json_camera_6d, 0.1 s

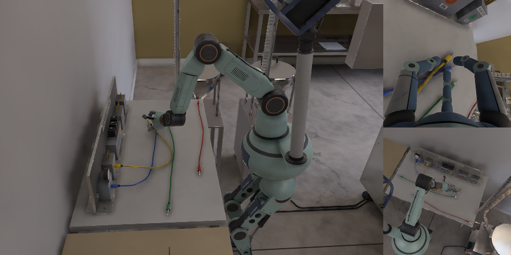R -200 -26 1720, -51 6 86, 54 -75 37, 30, tips 0 -23 147, 19 11 147, -20 11 146. Base. Camera 1856, 2 -82 -57
{"arm": {"position": [-0.200, -0.026, 1.720], "rotation": [-0.670, -0.656, -0.348, 0.543, -0.753, 0.372], "gripper": 0.030, "thumb": [0.000, -0.023, 0.147], "index": [0.019, 0.011, 0.147], "middle": [-0.020, 0.011, 0.146]}, "base": [0.000, 0.000, 0.000]}

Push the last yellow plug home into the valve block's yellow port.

{"arm": {"position": [-0.205, -0.032, 1.730], "rotation": [-0.667, -0.666, -0.334, 0.562, -0.744, 0.361], "gripper": 0.030, "thumb": [0.000, -0.023, 0.147], "index": [0.019, 0.011, 0.147], "middle": [-0.020, 0.011, 0.146]}, "base": [0.000, 0.000, 0.000]}
